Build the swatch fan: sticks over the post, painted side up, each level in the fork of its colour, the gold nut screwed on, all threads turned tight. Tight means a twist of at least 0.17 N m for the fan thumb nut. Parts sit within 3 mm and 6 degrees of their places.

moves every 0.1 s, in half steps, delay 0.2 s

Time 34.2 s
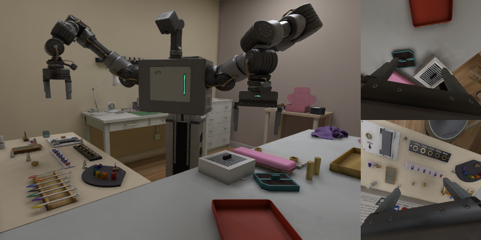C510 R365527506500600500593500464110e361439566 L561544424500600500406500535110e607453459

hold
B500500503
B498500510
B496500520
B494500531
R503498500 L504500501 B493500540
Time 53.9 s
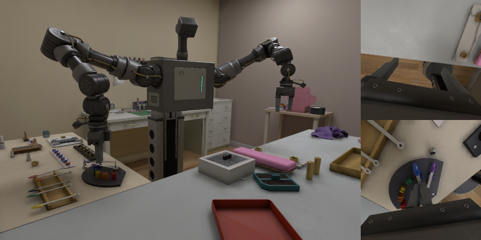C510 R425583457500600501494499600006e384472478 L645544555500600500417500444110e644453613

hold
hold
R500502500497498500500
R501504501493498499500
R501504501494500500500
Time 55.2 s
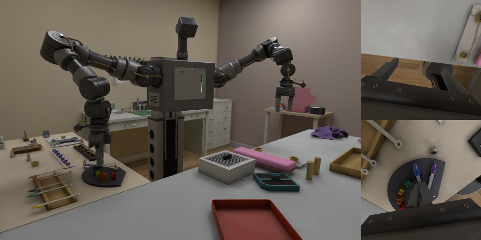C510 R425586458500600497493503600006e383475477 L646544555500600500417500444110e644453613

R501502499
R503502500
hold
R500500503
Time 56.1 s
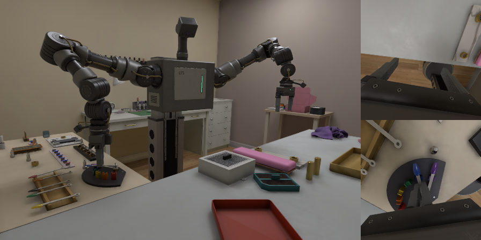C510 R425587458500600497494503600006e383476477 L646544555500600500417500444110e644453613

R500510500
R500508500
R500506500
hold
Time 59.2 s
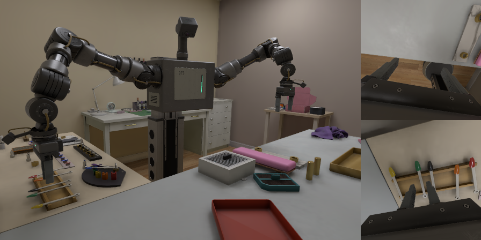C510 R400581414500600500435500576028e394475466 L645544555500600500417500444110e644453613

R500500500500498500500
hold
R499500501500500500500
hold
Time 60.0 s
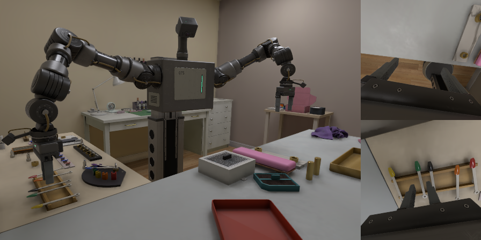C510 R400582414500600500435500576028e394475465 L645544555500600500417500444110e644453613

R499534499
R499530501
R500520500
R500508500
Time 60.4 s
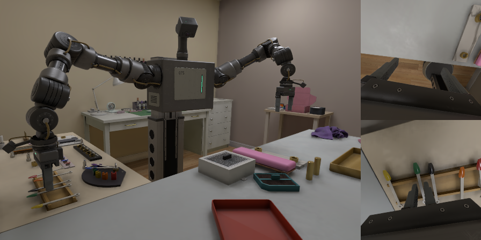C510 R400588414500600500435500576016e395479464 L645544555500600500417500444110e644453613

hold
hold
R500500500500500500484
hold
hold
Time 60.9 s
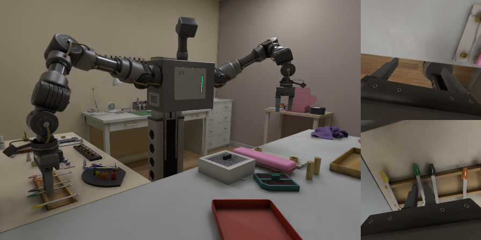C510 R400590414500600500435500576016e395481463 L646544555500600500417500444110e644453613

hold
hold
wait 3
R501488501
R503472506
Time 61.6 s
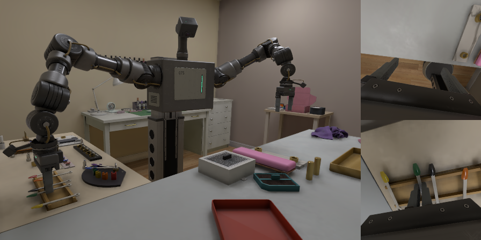C510 R400590414500600500435500576006e395481463 L646544555500600500417500444110e644453613

R513454521500504500500
R528446540500508500500
R548456565500510500500
R563474585501514501500e475468540
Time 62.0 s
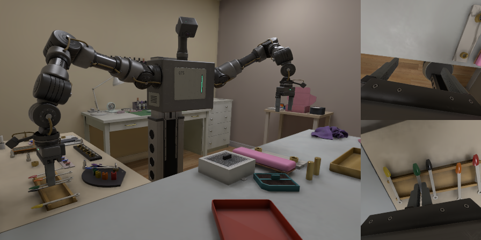C510 R402583417500600500437500578006e393477466 L645544555500600500417500444110e644453613

R572488596501516501500e481476532
R570498595501516499500e486484523
R563504588501514499500
R556508578501514499500
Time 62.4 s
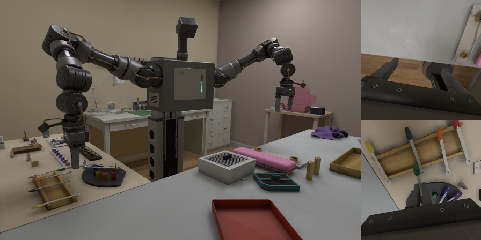C510 R415578435499600499445500583006e387471474 L646544555500600500417500444110e644453613

R544510558501510499500
R531514540501506499500
R516518521
R504518507500502500500
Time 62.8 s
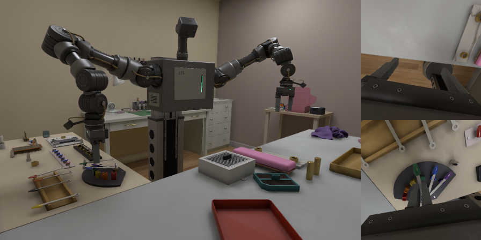C510 R425580450500600500452500588006e386471476 L646544555500600500417500444110e644453613

R500512500
R500504500
hold
hold
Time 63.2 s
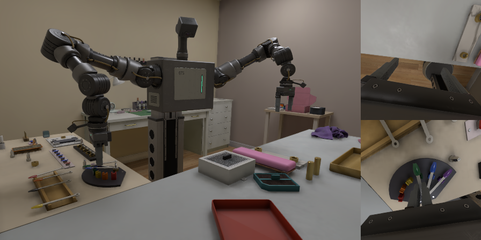C510 R426583451500600500454500589006e385474475 L645544555500600500417500444110e644453613

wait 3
R500502500
R500506500
R500508500
R500508500
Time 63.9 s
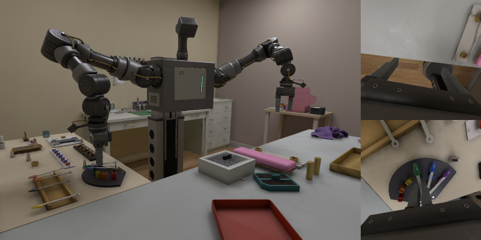C510 R426583452500600500454500589006e385474475 L646544555500600500417500444110e644453613

R500508500
R501508501
R500508500
R500506500
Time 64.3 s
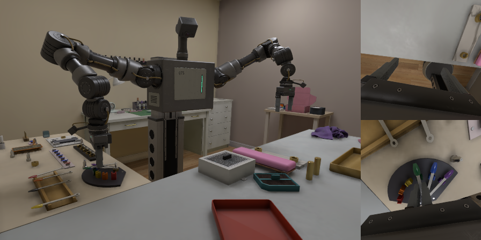C510 R426585452500600500454500589006e385476474 L646544555500600500417500444110e644453613

R499506499
hold
R500502500
hold
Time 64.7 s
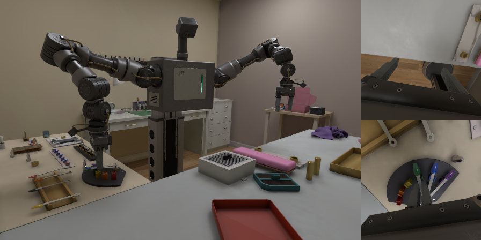C510 R427587451500600500453500589006e385478474 L646544555500600500417500444110e644453613

R501502501
hold
R499502501
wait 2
R500502500
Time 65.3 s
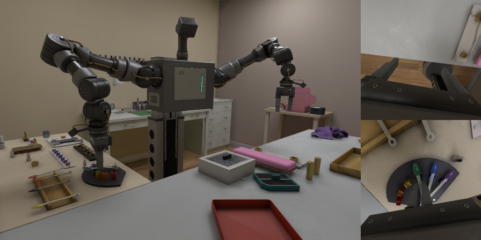C510 R427587452500600500454500589006e385478474 L645544555500600500417500444110e644453613

R500504500
R500508500
R500508500
R500506500
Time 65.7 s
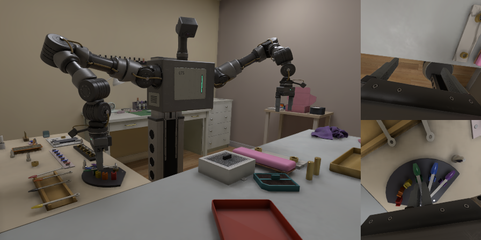C510 R427587452500600500454500589006e385479474 L646544555500600500417500444110e644453613

hold
hold
R500500500500500500510
R500500500500500500504
hold
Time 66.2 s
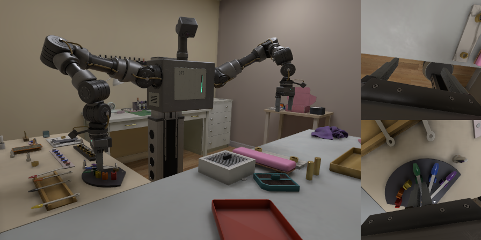C510 R426589452500600500454500589006e384480474 L646544555500600500417500444110e644453613

hold
hold
hold
R500486500
R498470493500500500518
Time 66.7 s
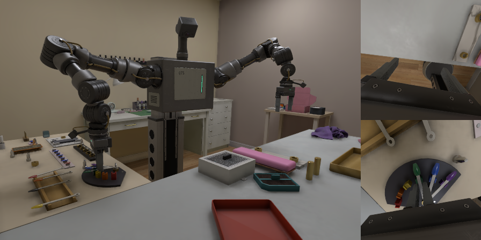C510 R426589452500600500454500589010e384480474 L646544555500600500417500444110e644453613

R491458469500496500500
R483454442501494501500
R475466410501490501500e519480485
R469484390500488500500e532494470
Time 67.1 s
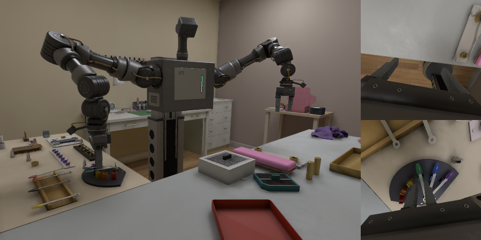C510 R426583449500600500453500588025e385475475 L646544555500600500417500444110e644453613

R466494379500488500500e543496458
R466498379500488500500
R468500386500488500500
R472502396497488500500
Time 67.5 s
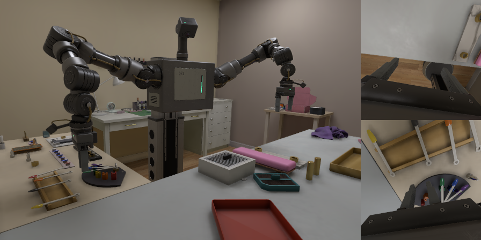C510 R420578427500600500446499584028e392472469 L645544555500600500417500444110e644453613

R475506413497490500500
R480510434497494500500
R486514459499496501500
R494514483
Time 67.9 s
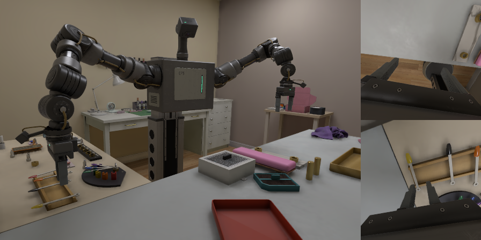C510 R414579404500600501439500579028e406474457 L646544555500600500417500444110e644453613

R500508494
R499502499499500499500
hold
hold
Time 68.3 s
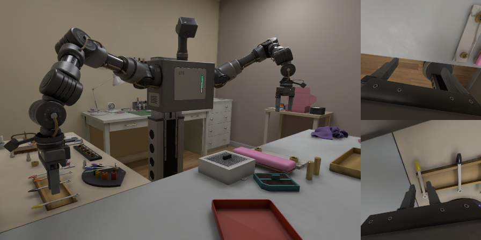C510 R412581399500600500437499578028e411477454 L646544555500600500417500444110e644453613

hold
R500510500500500500488
R500520503
R499532501
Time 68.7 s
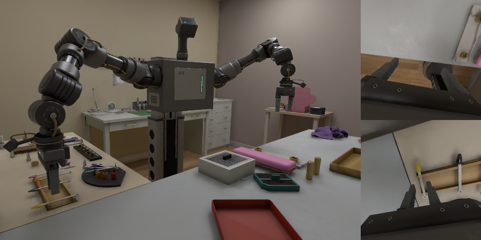C510 R412582399500600500437500578028e410477454 L645544555500600500417500444110e644453613

R499536501500502500500
R500530500
R500518500
R499508501
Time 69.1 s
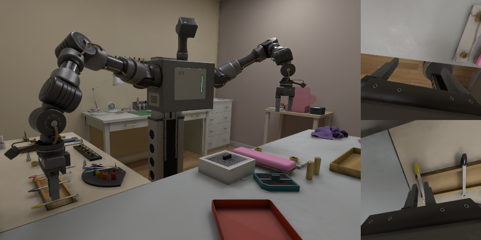C510 R412588399500600500438500578016e411481453 L645544555500600500417500444110e644453613

hold
hold
R500500500500500500484
hold
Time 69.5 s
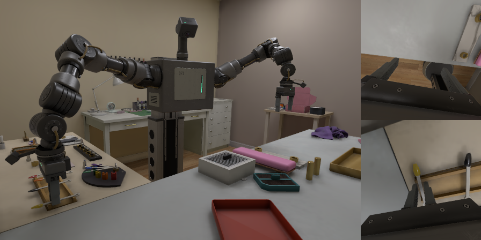C510 R412590399500600500438500578016e411483452 L646544555500600500417500444110e644453613

hold
hold
hold
hold
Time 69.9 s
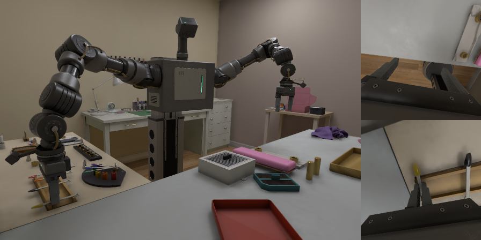C510 R412590399500600500438500578006e411483452 L646544555500600500417500444110e644453613

R501486501
R503470506
R511454527500496500500
R520444555501492501500
R532456586501488501500
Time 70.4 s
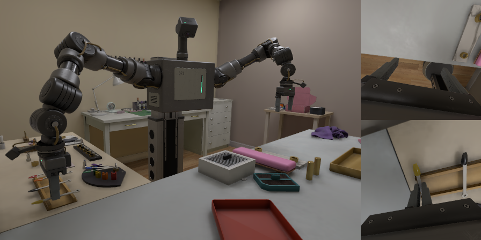C510 R413586400500600500438500578006e410481453 L646544555500600500417500444110e644453613

R542474609500484500500
R547492619501484499500
R547500619503484500500
R542504607503486500500
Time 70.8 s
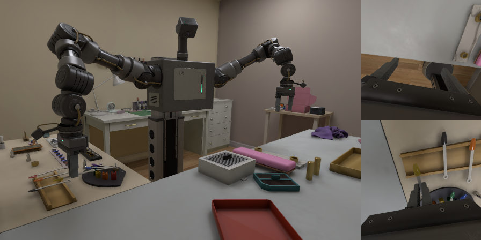C510 R420578419500600499430501572006e399472463 L646544555500600500417500444110e644453613

R539506598503486500500
R531510577503488500500
R521514556
R511518529500496500500
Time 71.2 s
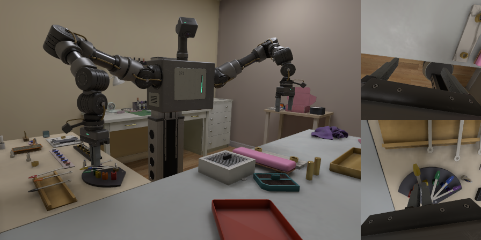C510 R428579439500600500424500565006e390471471 L646544555500600500417500444110e644453613

R503520511500498500500
hold
R500504500
hold
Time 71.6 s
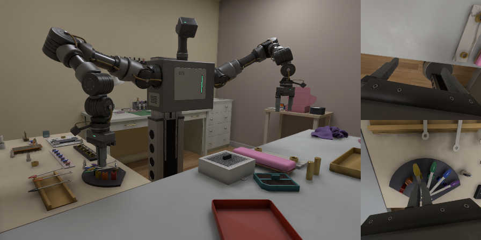C510 R430583447500600500421499562006e389474471 L645544555500600500417500444110e644453613

hold
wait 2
R500502500
R500504500
R500506500
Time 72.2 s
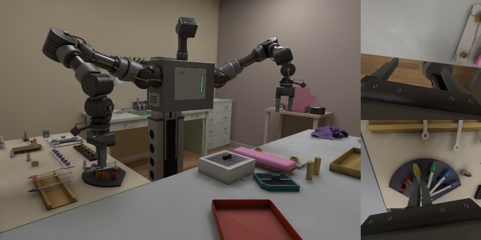C510 R430583447500600500422500562006e389474471 L645544555500600500417500444110e644453613

R500508500
R500508500e504498496
R500508500e504498496
R500508500e500506497
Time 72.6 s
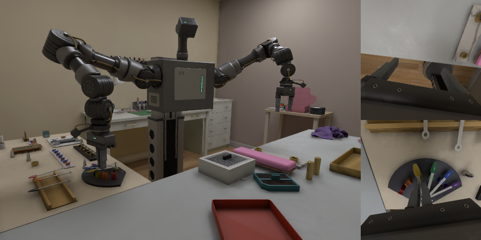C510 R430584447500600500422500562006e389475470 L646544555500600500417500444110e644453613

R500508500
R499506499
R499504499
R501502499
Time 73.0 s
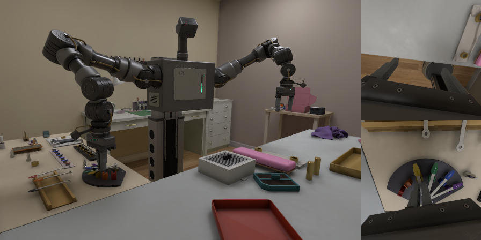C510 R430586447500600500422500562006e390476469 L646544555500600500417500444110e644453613

R503502500
R501502501
R500502503
R499502501
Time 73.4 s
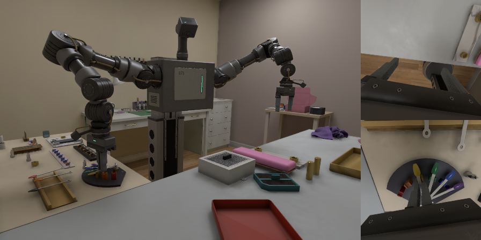C510 R430586447500600501421499562006e390477469 L646544555500600500417500444110e644453613

hold
hold
R500500500
R500504500
R500508500
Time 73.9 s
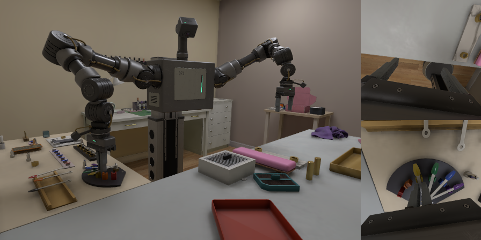C510 R430587447500600500422500562006e390477469 L646544555500600500417500444110e644453613

hold
hold
hold
R500500500500500500510
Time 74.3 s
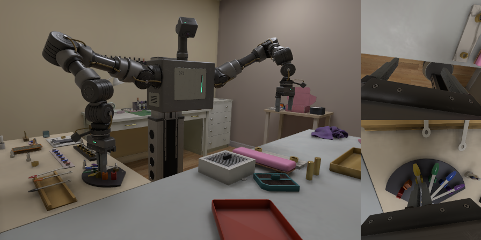C510 R430588447500600500422500562006e390478469 L646544555500600500417500444110e644453613

R500500500500500500504
hold
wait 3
R497486500
R493472499500500500518
